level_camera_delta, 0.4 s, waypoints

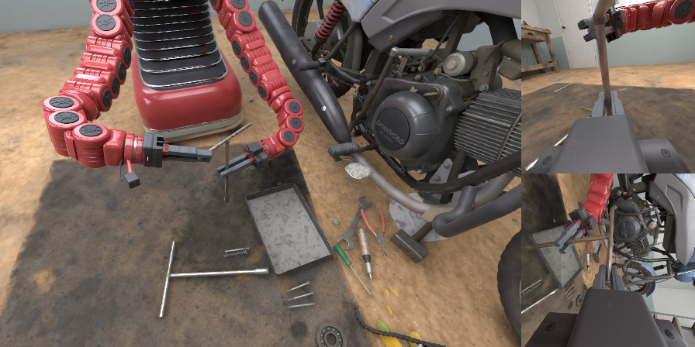R -113 444 423, 94 28 18, 31 -94 -15, 9. L -87 564 475, -81 1 -59, -59 0 81, 10. Camera 794, 3 77 64, 100 -4 0

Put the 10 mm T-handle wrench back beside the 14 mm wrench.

R500499500500500500491 L500500500500500500532
